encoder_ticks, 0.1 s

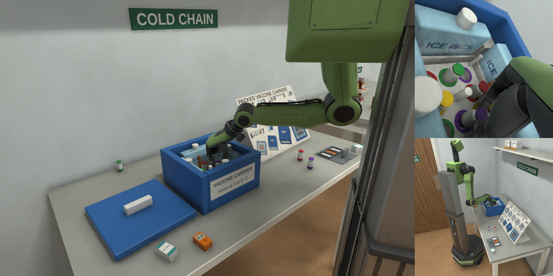R joints -20 12 107 -50 0, 370 -245 91, 1 -20 -98, 100 8 0, 8, tips 16 31 124, 16 62 125, 7 45 62, -10 44 55. Torso joints 909. Base. Camera 86 571 548, 34 -86 -39, -93 -35 -4
1818,2186,3270,1481,2045,8,16,31,124,16,62,125,7,45,62,-10,44,55,909,0,0,2048

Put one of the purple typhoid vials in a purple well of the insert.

1819,2181,3254,1496,2041,0,17,42,121,17,51,122,7,45,63,-10,44,55,909,0,0,2048
